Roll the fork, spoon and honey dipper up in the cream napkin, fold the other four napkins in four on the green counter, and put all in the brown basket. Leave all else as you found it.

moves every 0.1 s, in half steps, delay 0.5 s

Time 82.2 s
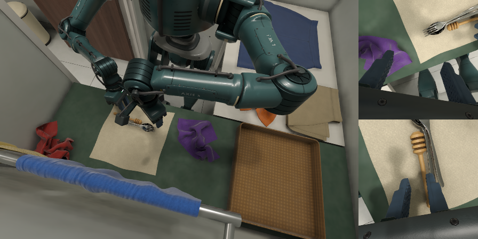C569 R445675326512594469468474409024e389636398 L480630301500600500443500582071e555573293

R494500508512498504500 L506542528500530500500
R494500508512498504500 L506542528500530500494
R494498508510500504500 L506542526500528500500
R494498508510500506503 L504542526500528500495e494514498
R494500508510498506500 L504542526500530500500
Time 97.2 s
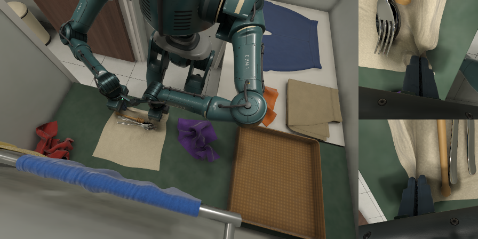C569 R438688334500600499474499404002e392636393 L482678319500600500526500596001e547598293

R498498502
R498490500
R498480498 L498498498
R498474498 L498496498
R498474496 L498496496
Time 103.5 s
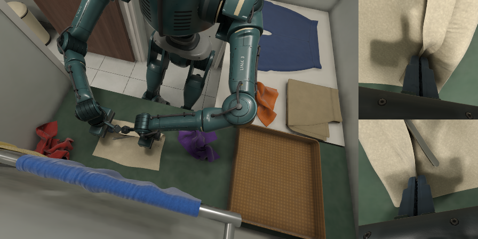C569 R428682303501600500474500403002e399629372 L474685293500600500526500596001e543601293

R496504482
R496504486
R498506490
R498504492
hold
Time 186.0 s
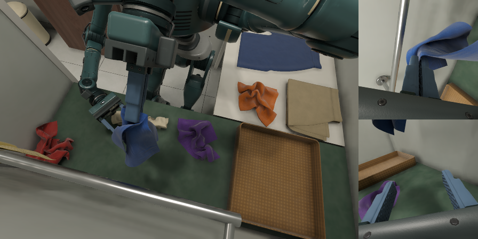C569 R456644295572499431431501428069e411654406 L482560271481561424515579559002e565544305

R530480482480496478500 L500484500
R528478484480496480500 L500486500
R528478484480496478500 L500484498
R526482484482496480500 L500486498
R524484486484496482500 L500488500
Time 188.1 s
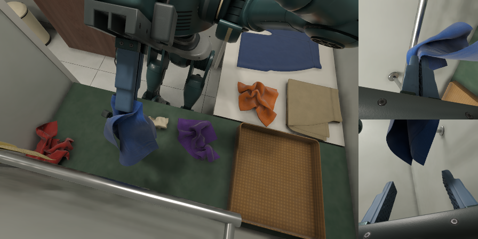C569 R474631284563438453440500420069e443656384 L481550271483561423513579560002e561540307

R492494500498500498500 L496498500500484500500
R492494502498500498500 L496496502498484500500e478480514
R492494502498500496500 L496498500500486500500
R492494502498500496497 L498496500500486500500e480482516
R492494500 L498498498500484500500e478480520
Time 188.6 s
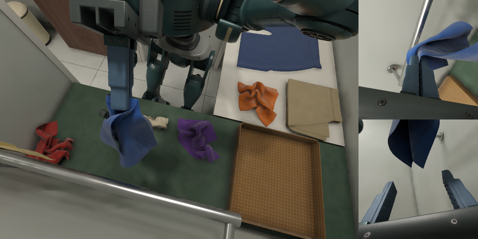C569 R472629285561436454440500420069e443656384 L480549271494561421505579561002e554537309

R492494502498500498496 L496496500500484500500
R492494502498500498500 L496496502500484500500e476484516
R494494500498500498500 L496496500500486500500
R492494500498500498500 L496496500498486500500e478486518
R492494502498500496500 L496498500500484500500
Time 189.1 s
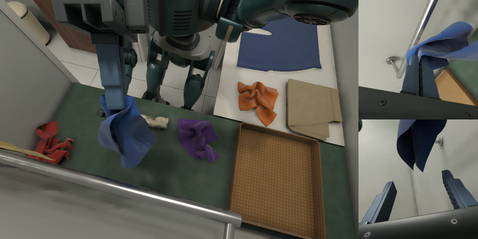C569 R470628285559433455440500420066e443656384 L479548271506561421496579561002e548532313

R492494502498500496500 L496496502500484502500e476488518
R492494502 L496498500500486500500
R492494500498500498500 L498496502500486500500e476488520
R492494500498500498500 L498496500500486500500
R494494502498500498500 L496496502498486500500e476492518
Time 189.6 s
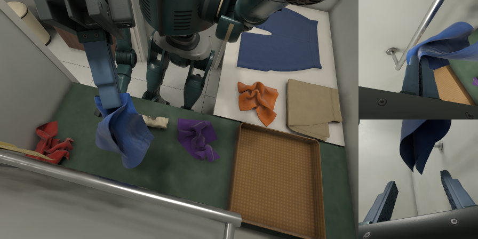C569 R467626285558431456439500420065e443656383 L478547271517561423487579560002e542528317

R494496502498500498500 L496500500500488500500
R494498500 L498498500500492500500e484492516
R496498500500500498500 L500498500500494500500e490492516
Le494494510
hold
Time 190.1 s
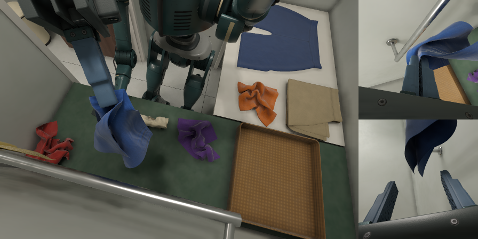C569 R465624286556429457439500420065e443656383 L477547272528561426479579558002e535526322

hold
hold
hold
hold
hold
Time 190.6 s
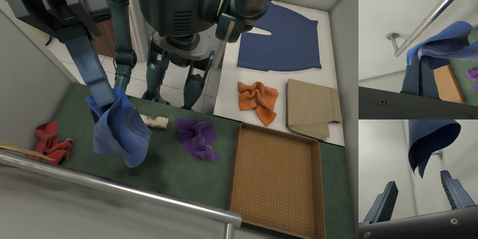C569 R464624286555428458439500420065e443656383 L477546272532561428476579556002e532525325

hold
hold
hold
R504494496
R510488494
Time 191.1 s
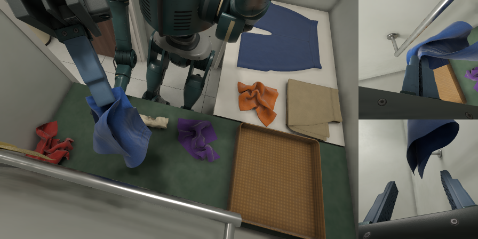C569 R464624286555428458439500420065e443656383 L477546272532561428476579556002e532525325

R514484492
R516480490
R518478488
R518478486e496494490
R518478488e494494488
R518478488e500494488
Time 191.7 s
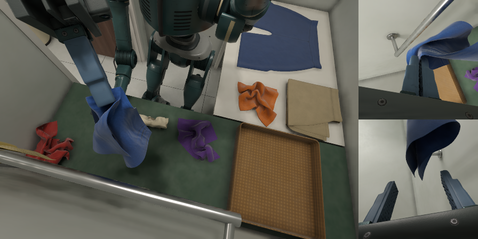C569 R466622285555428458439500420065e444655382 L477546272532561428476579556002e532525325

R518478488
R518478488
R518478488
R518478488
R518478488
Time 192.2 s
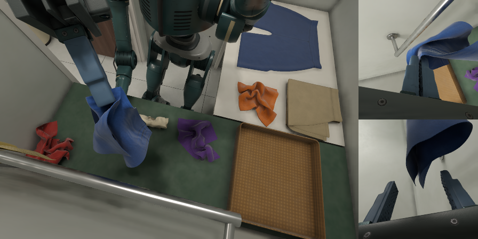C569 R471616281555428458439500420065e444654379 L477546272532561428476579556002e532525325

R518478486
R516480488
R514484490
R510488494
R508492496
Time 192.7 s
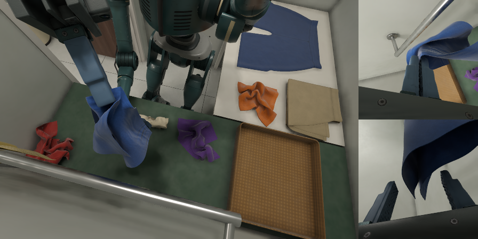C569 R476610278555428458439500420065e447652376 L477546272532561428476579556002e532525325

R504496498
hold
hold
R500500500498500500497
R500500500498500500496
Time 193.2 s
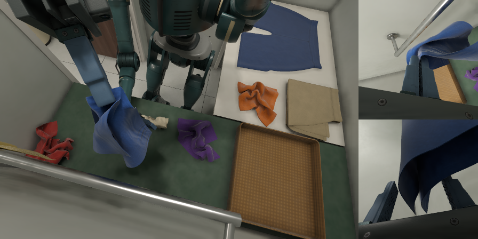C569 R479606275555428458439500420065e448650373 L477546272532561428476579556002e532525325

R500500500500500500500
R500500500500500500497
hold
R500500500500500500497
hold
R500500500500500500497
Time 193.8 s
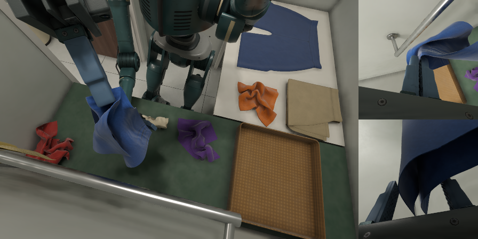C569 R480605275555428458439500420061e449650373 L477546272532561428476579556002e532525325

hold
R500500500500500500497
hold
R500500500500500500497
hold
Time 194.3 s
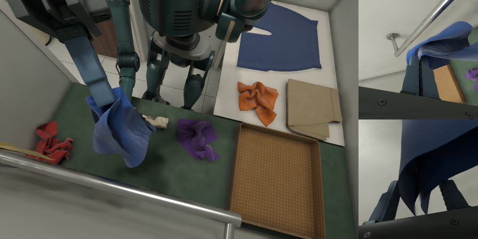C569 R480605275555428458439500420052e449650373 L477546272532561428476579556002e532525325

R500500500500500500497
hold
R500500500500500500497
hold
R500500500500500500497
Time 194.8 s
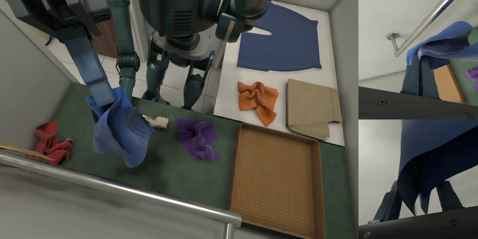C569 R480606275555428458439500420046e449650373 L477546272532561428476579556002e532525325

hold
R500500500500500500497
hold
R500500500500500500497
hold
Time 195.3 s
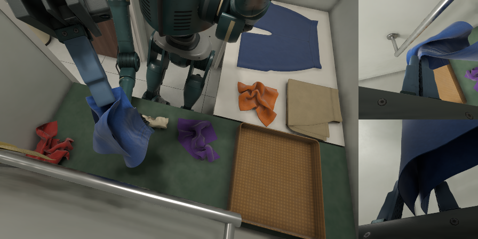C569 R480606275555428458439499420037e449650373 L477546272532561428476579556002e532525325

R500500500500500500497
hold
R500500500500500500497
hold
R500500500500500500497
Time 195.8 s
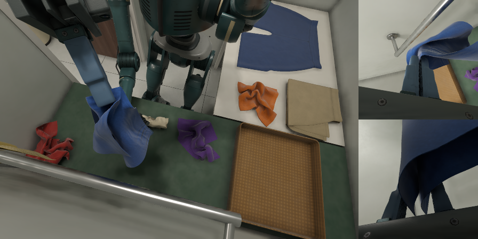C569 R480606275555428458439499420031e449650373 L477546272532561428476579556002e532525325

hold
R500500500500500500497
hold
R500500500500500500497
hold
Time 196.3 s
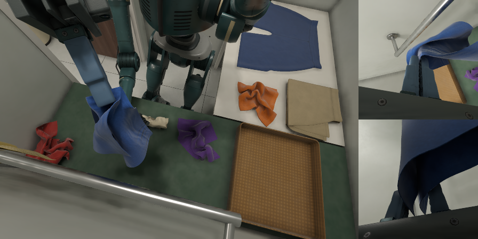C569 R480606275555428458439499420022e449650373 L477546272532561428476579556002e532525325

R500500500500500500497
hold
R500500500500500500497
hold
R500500500500500500497
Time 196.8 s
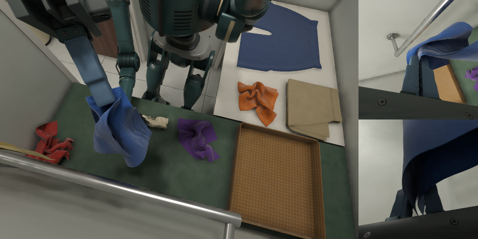C569 R480606275555428458439499420016e449650373 L477546272532561428476579556002e532525325

hold
R500500500500500500497
hold
hold
hold
